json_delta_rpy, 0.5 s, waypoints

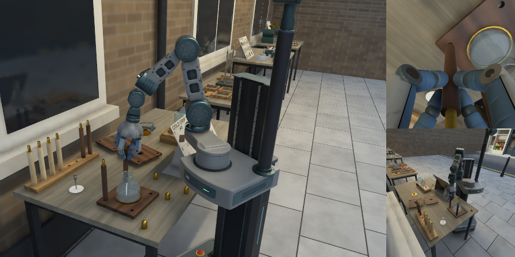R 274 -322 177, 19 -6 -98, 87 48 14, 17, tips 0 -18 157, 18 0 157, 0 18 158, -18 0 157. Base. Camera 868 791 835, -61 -69 -39, -77 64 6

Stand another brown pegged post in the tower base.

{"arm": {"position": {"x": 1.3, "y": 0.1, "z": -1.9}, "rotation": {"roll": 0.2, "pitch": -0.2, "yaw": -0.8}, "grip": 0.01, "thumb": {"thumb_x": 0.0, "thumb_y": 10.2, "thumb_z": -5.1}, "index": {"index_x": -14.0, "index_y": 0.0, "index_z": -7.3}, "middle": {"middle_x": 0.0, "middle_y": -17.1, "middle_z": -8.5}, "ring": {"ring_x": 13.9, "ring_y": 0.0, "ring_z": -7.2}}, "base": {"forward": 0.5, "left": 0.0, "turn_left": 0.0}}
